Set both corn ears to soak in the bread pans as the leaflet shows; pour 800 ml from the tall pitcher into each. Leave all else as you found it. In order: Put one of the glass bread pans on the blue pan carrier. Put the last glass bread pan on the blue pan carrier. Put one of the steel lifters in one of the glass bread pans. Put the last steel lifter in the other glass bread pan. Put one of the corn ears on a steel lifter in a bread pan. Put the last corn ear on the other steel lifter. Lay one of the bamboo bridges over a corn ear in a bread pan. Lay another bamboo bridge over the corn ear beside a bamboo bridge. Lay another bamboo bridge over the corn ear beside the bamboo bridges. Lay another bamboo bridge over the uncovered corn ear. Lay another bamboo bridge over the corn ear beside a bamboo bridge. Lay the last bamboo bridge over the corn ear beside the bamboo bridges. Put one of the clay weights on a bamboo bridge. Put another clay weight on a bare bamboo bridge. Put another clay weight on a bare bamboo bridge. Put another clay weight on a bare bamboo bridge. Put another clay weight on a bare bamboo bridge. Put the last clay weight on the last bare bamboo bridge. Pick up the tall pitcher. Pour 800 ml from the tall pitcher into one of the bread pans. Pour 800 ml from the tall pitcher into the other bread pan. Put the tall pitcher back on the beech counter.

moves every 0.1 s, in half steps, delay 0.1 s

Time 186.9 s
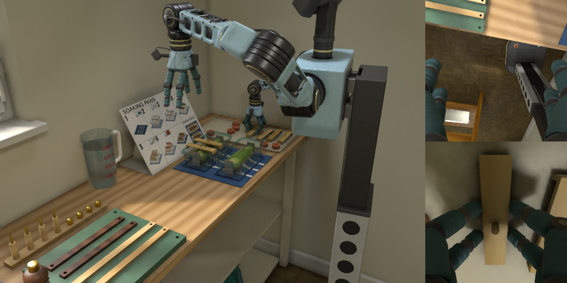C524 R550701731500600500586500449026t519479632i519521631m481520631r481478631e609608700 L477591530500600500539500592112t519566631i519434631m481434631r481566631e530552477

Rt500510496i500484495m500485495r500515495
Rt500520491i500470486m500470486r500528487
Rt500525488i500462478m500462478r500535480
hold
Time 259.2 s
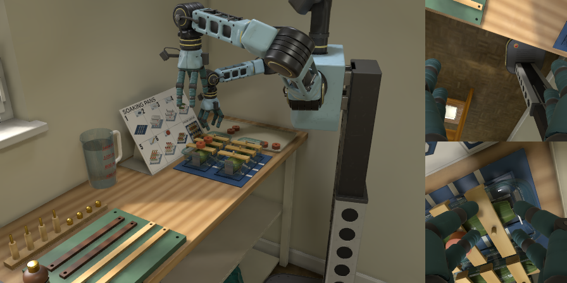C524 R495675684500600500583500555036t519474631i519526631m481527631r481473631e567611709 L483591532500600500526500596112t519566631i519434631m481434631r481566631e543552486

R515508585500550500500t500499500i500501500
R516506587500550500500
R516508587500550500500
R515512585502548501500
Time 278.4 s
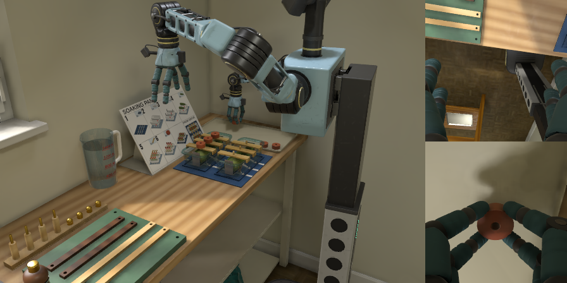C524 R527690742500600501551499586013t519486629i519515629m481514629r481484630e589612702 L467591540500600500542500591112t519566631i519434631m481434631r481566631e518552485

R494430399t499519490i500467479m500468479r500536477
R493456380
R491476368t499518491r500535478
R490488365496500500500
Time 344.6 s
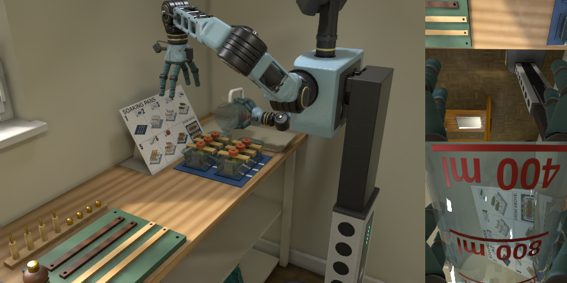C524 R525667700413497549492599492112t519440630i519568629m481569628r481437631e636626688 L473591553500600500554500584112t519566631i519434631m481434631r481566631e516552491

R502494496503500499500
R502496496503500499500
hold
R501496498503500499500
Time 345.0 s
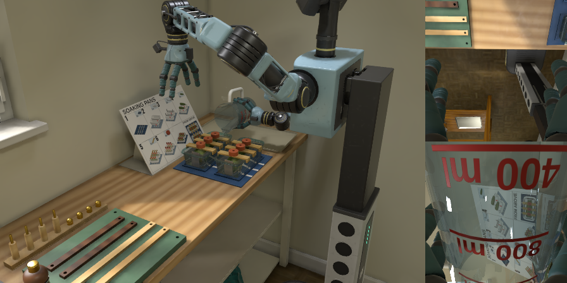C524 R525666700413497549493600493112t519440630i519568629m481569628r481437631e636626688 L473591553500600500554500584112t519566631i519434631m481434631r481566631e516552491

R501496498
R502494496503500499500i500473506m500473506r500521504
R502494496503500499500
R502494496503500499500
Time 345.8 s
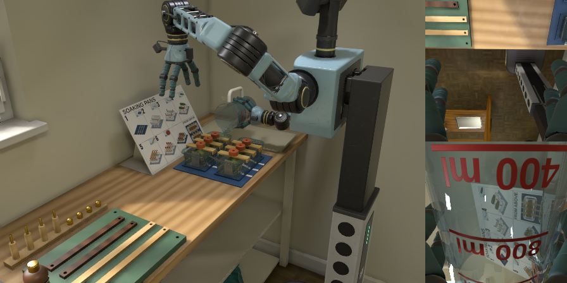C524 R525666699413497549495600496112t519440630i519568629m481568629r481437631e636626688 L473591553500600500554500584112t519566631i519434631m481434631r481566631e516552491

R500494496505500498500
R499490493509500495500
R496486490512500492500
R496484490514500493500
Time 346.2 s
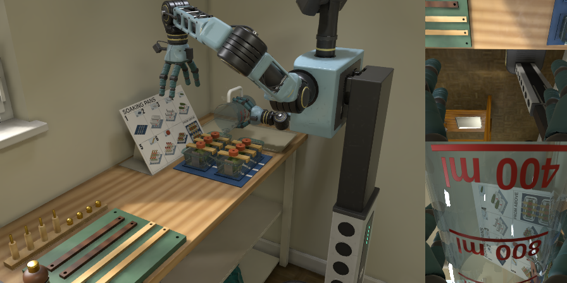C524 R525665699413497548496600499112t519440630i519568629m481568629r481437631e636626688 L473591553500600500554500584112t519566631i519434631m481434631r481566631e516552491

R496482490514500493500
R498484490514500493500
R498486490511500494500
R499492493509500495500
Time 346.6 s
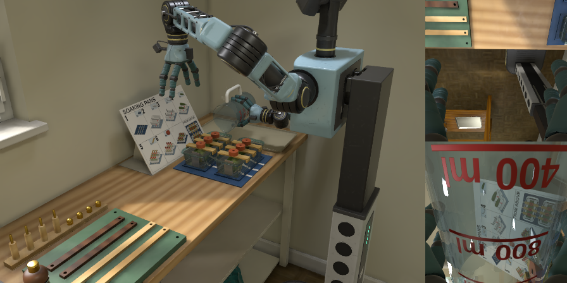C524 R523663697412498548501600506112t519440630i519567629m481568629r481437631e636625689 L473591553500600500554500584112t519566631i519434631m481434631r481566631e516552491

hold
hold
R503498499
hold
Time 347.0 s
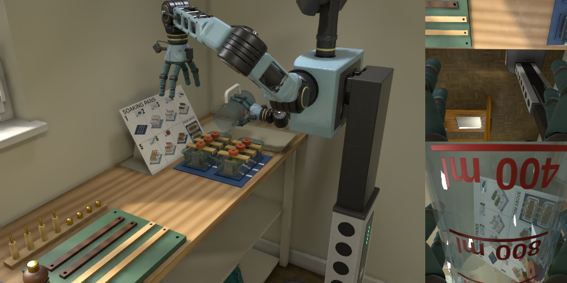C524 R523662697412498548503599510112t519440630i519567629m481568629r481437631e635625689 L473591553500600500554500584112t519566631i519434631m481434631r481566631e516552491

hold
hold
hold
R503498499
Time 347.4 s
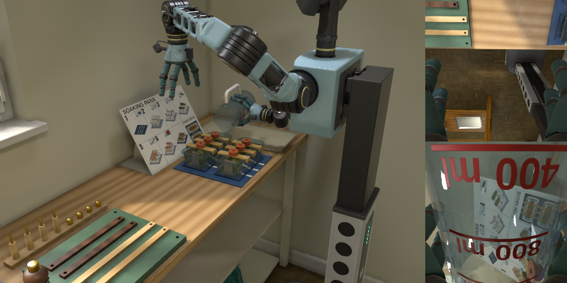C524 R523662697412498548503599510112t519440630i519567629m481568629r481437631e635625689 L473591553500600500554500584112t519566631i519434631m481434631r481566631e516552491

hold
hold
hold
hold
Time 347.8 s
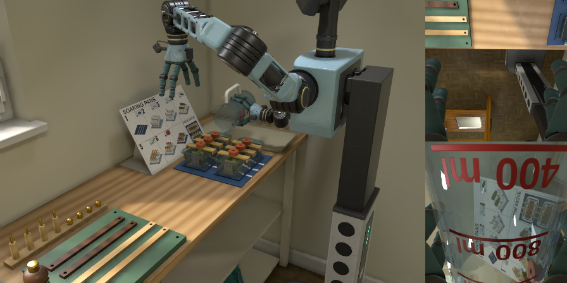C524 R523662697412498548503599510112t519440630i519567629m481568629r481437631e635625689 L473591553500600500554500584112t519566631i519434631m481434631r481566631e516552491

hold
hold
hold
hold
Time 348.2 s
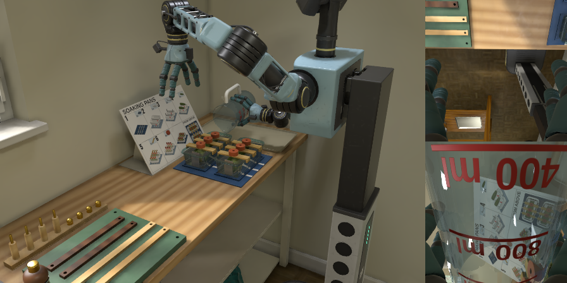C524 R523662697412498548503599510112t519440630i519567629m481568629r481437631e635625689 L473591553500600500554500584112t519566631i519434631m481434631r481566631e516552491

hold
hold
hold
hold
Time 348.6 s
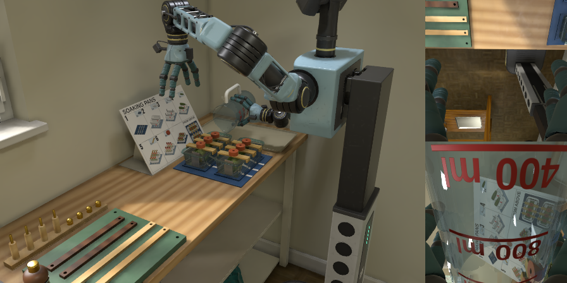C524 R523662697412498548503599510112t519440630i519567629m481568629r481437631e635625689 L473591553500600500554500584112t519566631i519434631m481434631r481566631e516552491

hold
hold
hold
hold
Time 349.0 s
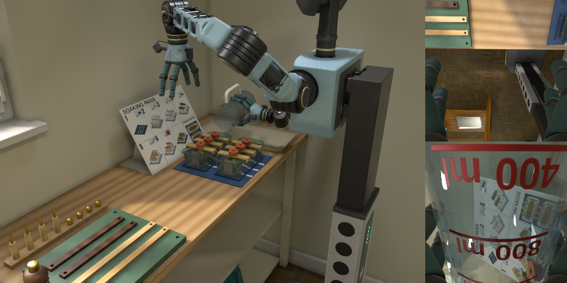C524 R523662697412498548503599510112t519440630i519567629m481568629r481437631e635625689 L473591553500600500554500584112t519566631i519434631m481434631r481566631e516552491

hold
hold
hold
hold
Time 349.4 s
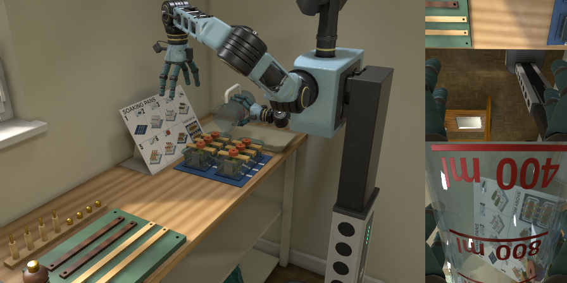C524 R523662697412498548503599510112t519440630i519567629m481568629r481437631e635625689 L473591553500600500554500584112t519566631i519434631m481434631r481566631e516552491

hold
hold
hold
hold
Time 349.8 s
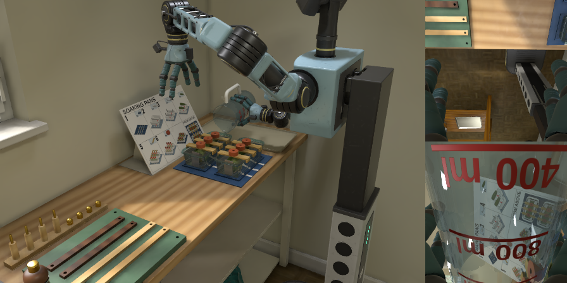C524 R523662697412498548503599510112t519440630i519567629m481568629r481437631e635625689 L473591553500600500554500584112t519566631i519434631m481434631r481566631e516552491

hold
hold
hold
hold
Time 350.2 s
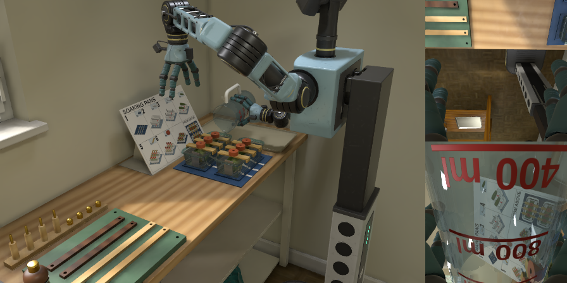C524 R523662697412498548503599510112t519440630i519567629m481568629r481437631e635625689 L473591553500600500554500584112t519566631i519434631m481434631r481566631e516552491

hold
hold
hold
R505500504494500504500
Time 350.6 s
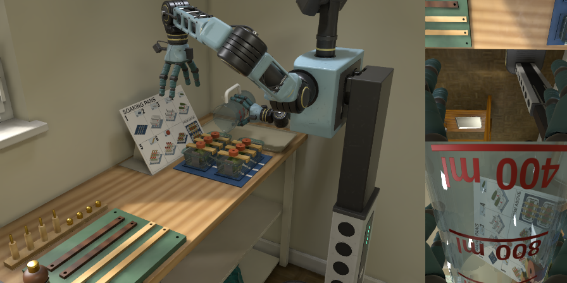C524 R523662697412498548503599510112t519440630i519567629m481568629r481437631e635625689 L473591553500600500554500584112t519566631i519434631m481434631r481566631e516552491

R507504509487500510500
R510510517476500516500
R513514521470500520500e499498502
R506510518465502522500
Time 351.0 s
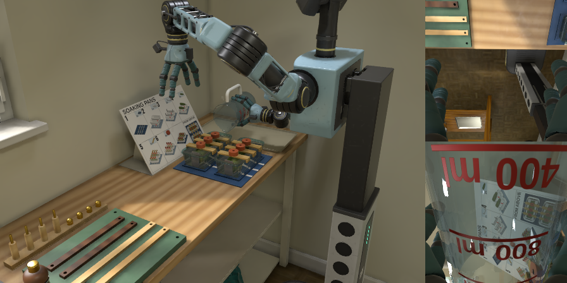C524 R524663698413497548499600503112t519440630i519567629m481568629r481437631e636625689 L473591553500600500554500584112t519566631i519434631m481434631r481566631e516552491

R495502511465506522500
R476484496465510522500
R459470485467516523500
R447460476469518524500
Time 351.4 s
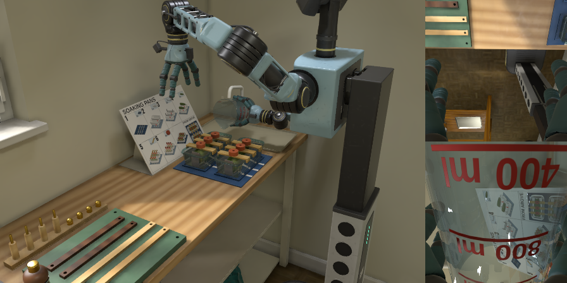C524 R523664701414496551485597483112t519440630i519567629m481568629r481437631e634627688 L473591553500600500554500584112t519566631i519434631m481434631r481566631e516552491

R442456472469520522500
R441456471469520522500
R441456471469520524500
R442456472470520526500
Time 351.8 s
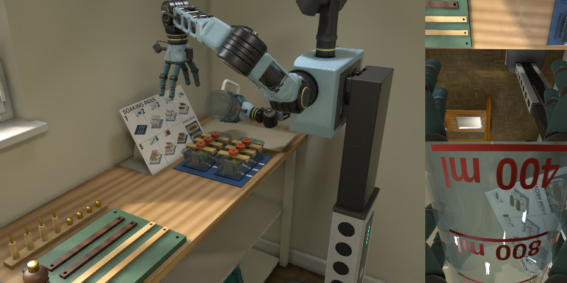C524 R514657697421496561470590468112t519440630i519567629m481568629r481437631e626634685 L473591553500600500554500584112t519566631i519434631m481434631r481566631e516552491

R442456472471518527500
R442456472473518528500
R444458473474518526500
R453462476477516523500
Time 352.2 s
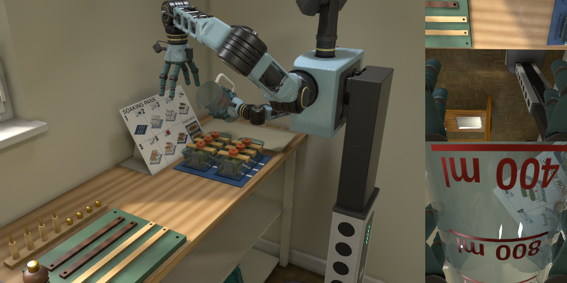C524 R504650693429496571452577457112t519440630i519567629m481568629r481437631e614642679 L473591552500600500554500584112t519566631i519434631m481434631r481566631e516552491

R465470481482512518500
R479480489
hold
hold
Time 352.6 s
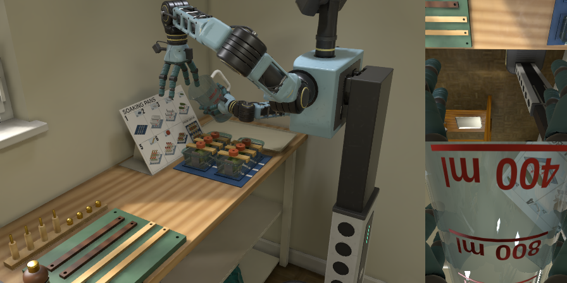C524 R496645690436496577441565453112t519440630i519567629m481568629r481437631e604646673 L473591552500600500554500584112t519566631i519434631m481434631r481566631e516552491

hold
hold
hold
B501501502
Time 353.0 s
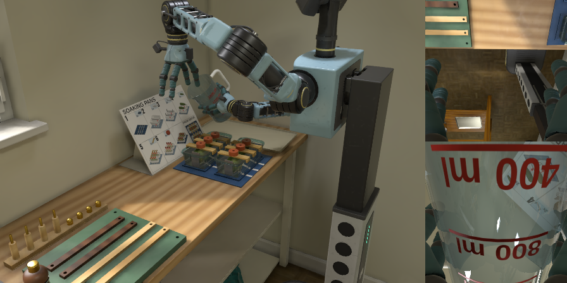C524 R496645690436496577440565453112t519440630i519567629m481568629r481437631e604646673 L473591552500600500554500584112t519566631i519434631m481434631r481566631e516552491

B502506510
R503498499 B505513522
B508520535
B511526546
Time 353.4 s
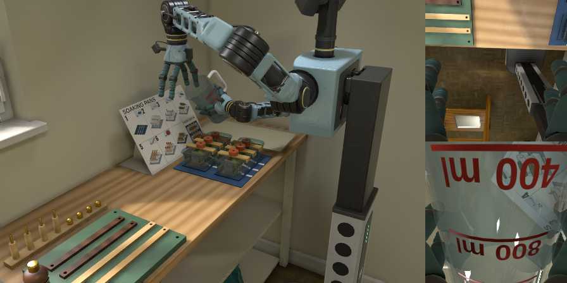C524 R491645686434496575442565451112t519440630i519567629m481568629r481437631e598646671 L472591548500600500551500586112t519566631i519434631m481434631r481566631e516552487

R495498491500502500500 B513532556
B515537564
B516541570
B516543573
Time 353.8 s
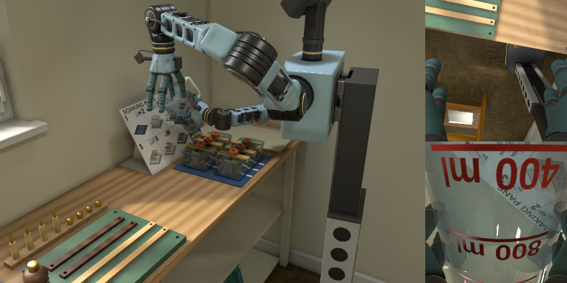C524 R461645657423497563450565442112t519440630i519567629m481568629r481437631e570646661 L465591518500600500536500593112t519566631i519434631m481434631r481566631e520552465

B516544575
B515543574
B515541571
B514537565
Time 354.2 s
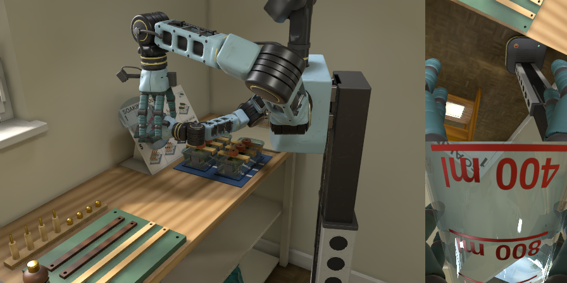C524 R430645610410497544464565433112t519440630i519567629m481568629r481437631e535646639 L465591475500600500515500599112t519566631i519434631m481434631r481566631e531552437

B513533557
B511527548
B508521537
B506514525
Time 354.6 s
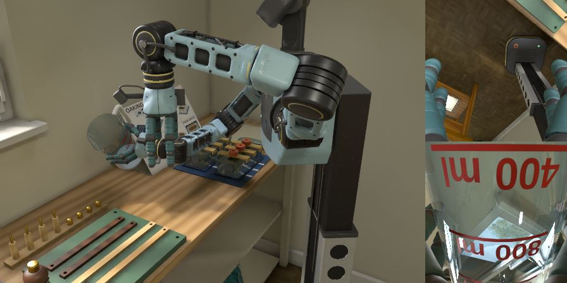C524 R414645569404496528477565427112t519440630i519567629m481568629r481437631e512646617 L472591442500600500497500600112t519566631i519434631m481434631r481566631e543552417

B503507512
R503498505500498500500
hold
hold
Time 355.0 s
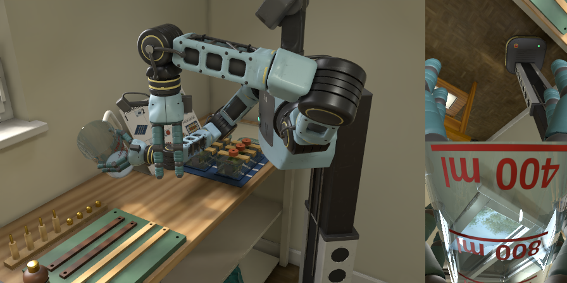C524 R411645558403497523480565426112t519440630i519567629m481568629r481437631e506646610 L476591434500600500492500600112t519566631i519434631m481434631r481566631e547552412

hold
hold
R493508516494504501500
R485518539487508505500
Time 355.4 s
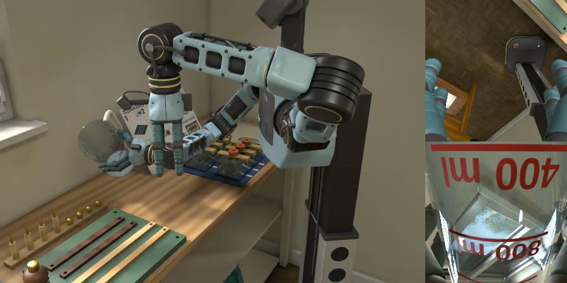C524 R411645558403497522481565426112t519440630i519567629m481568629r481437631e506646610 L475591435500600500492500600112t519566631i519434631m481434631r481566631e547552412

R473532569477512509500
R465540587469516511500
R461548599465518511500
R458550603463520512500
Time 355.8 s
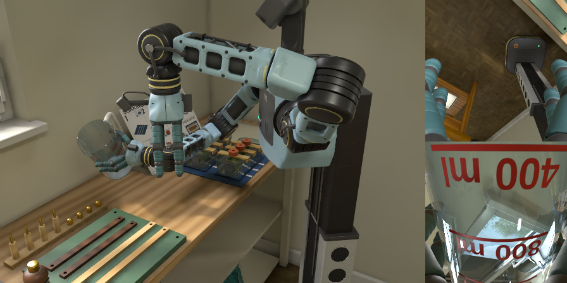C524 R407650567404496528474555421112t519440630i519567629m481568629r481437631e508646611 L476591435500600500492500600112t519566631i519434631m481434631r481566631e547552412

R458552603463520512500
R457552604462522515500
R457552604462522515500
R457552604463520517500
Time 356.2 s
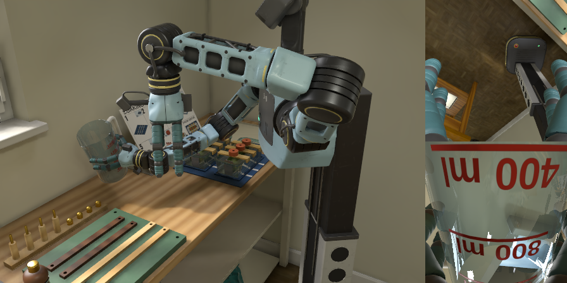C524 R399658584408496540461534415112t519440630i519567629m481568629r481437631e508646610 L475591435500600500492500600112t519566631i519434631m481434631r481566631e547552412

R459552600466520517500
R460550595468518516500
R469552578473516513500
R477552560480512509500
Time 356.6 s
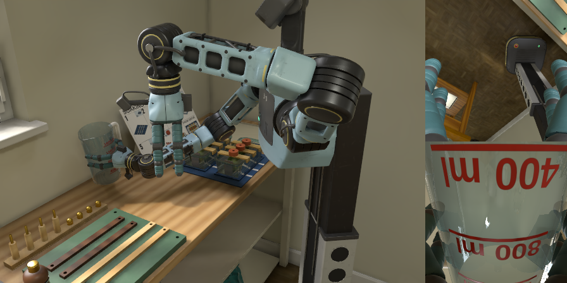C524 R391668602414496551449512415112t519439630i519567629m481568629r481437631e504646606 L475591435500600500492500600112t519566631i519434631m481434631r481566631e547552412

R489546537487508505500
R496538516
R500522504
hold
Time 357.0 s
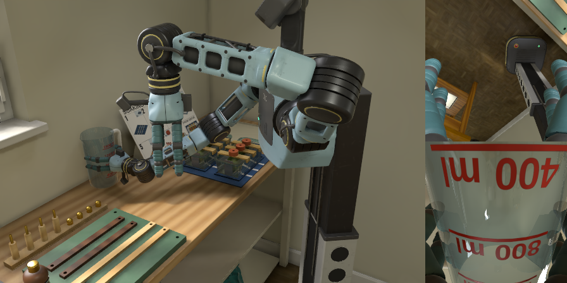C524 R388676609417497556444502417112t519439630i519567629m481568629r481437631e500644601 L475591435500600500492500600112t519566631i519434631m481434631r481566631e547552412

hold
hold
hold
Rt500514502i500480505m500481505r500517504
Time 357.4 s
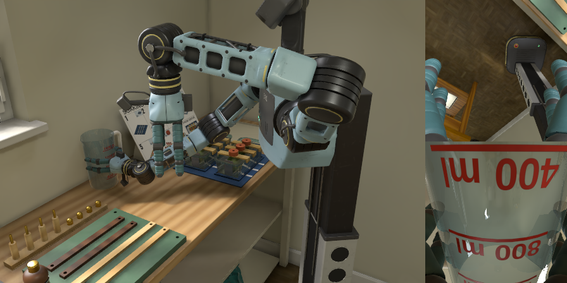C524 R388677610417497556444501417112t519439630i519567629m481568629r481437631e499644599 L476591435500600500492500600112t519566631i519434631m481434631r481566631e547552412

Rt500505501i500494502m500494502r500506502
Rt500499500i500501500m500501500r500499500
Rt500497500i500503500m500503500r500497500
Rt500495500i500505499m500505499r500496499
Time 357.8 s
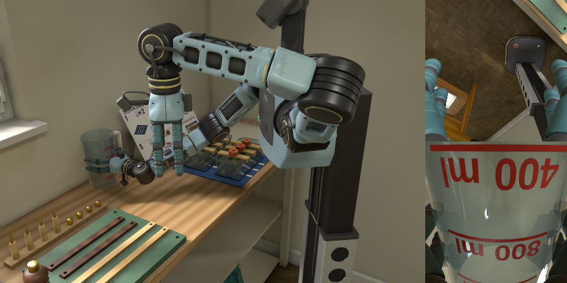C524 R388677610417497556444501417112t519438629i519568628m481569628r481435630e499644599 L476591435500600500492500600112t519566631i519434631m481434631r481566631e547552412

Rt500483494i500513493m500513493r500485492
Rt500484493i500512492m500512491r500483488
Rt500490495i500506496m500505496r500490493
Rt500498499i500500499m500499500r500499499
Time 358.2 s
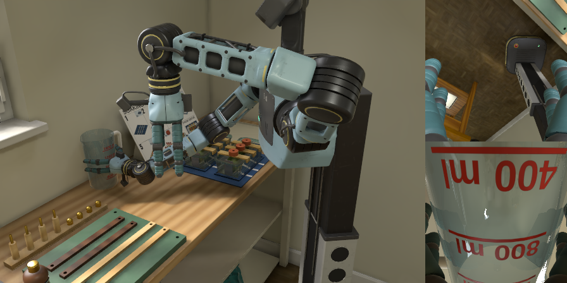C524 R388677609417497556444502417112t519423625i519579624m481580623r481423624e499644599 L475591435500600500492500600112t519566631i519434631m481434631r481566631e547552412

Ri500498501
R506498499i500498501
R520500491i500499501
R540500477
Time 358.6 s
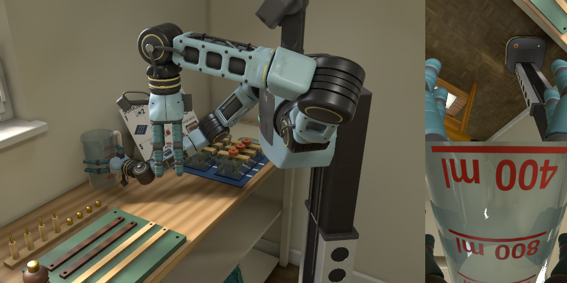C524 R388677609417497556444502417112t519421624i519579623m481579623r481421623e499644599 L476591435500600500492500600112t519566631i519434631m481434631r481566631e547552412

R561502462
R574500452e545524525
R583496447
R586490445
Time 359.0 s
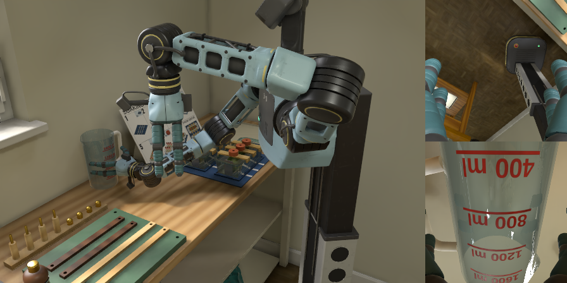C524 R396678604417498556444502417112t519421624i519578624m481579623r481421623e505648603 L475591435500600500492500600112t519566631i519434631m481434631r481566631e547552412

R588474444
R585456443
R582436445
R576426451
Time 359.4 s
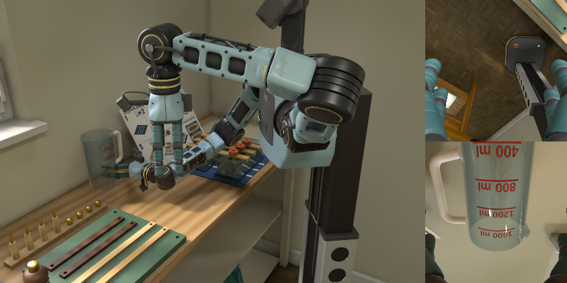C524 R410674594417498556444502417112t519421624i519578624m481579623r481421623e514651608 L475591435500600500492500600112t519566631i519434631m481434631r481566631e547552412

R565430460
R549444469
R531464482
hold
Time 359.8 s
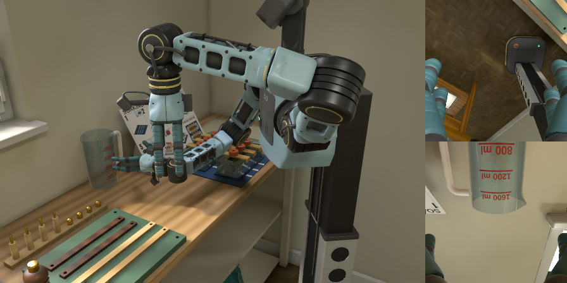C524 R422663587417498556444502417112t519421624i519578624m481579623r481422623e520653610 L476591435500600500492500600112t519566631i519434631m481434631r481566631e547552412

hold
hold
hold
hold
